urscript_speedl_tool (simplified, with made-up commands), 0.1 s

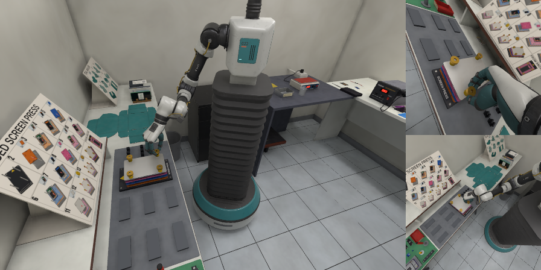R -206 610 684, 0 100 0, -60 0 -80, 18, tips 14 30 124, 24 63 125, 7 62 125, -10 43 56, -22 42 51. Base. Camera 702, 2 60 80, 100 -3 0

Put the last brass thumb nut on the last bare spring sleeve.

speedl(in_tool([0.000, 0.000, 0.000, 0.00, 0.00, 0.00]), a=5)
rq_move(228)
set_thumb([-0.035, -0.193, 0.067])
set_index([0.022, 0.112, 0.040])
set_middle([0.005, 0.085, 0.041])
set_ring([0.000, 0.000, 0.000])
set_little([0.000, 0.000, 0.000])
set_base([0.000, 0.000, 0.00])
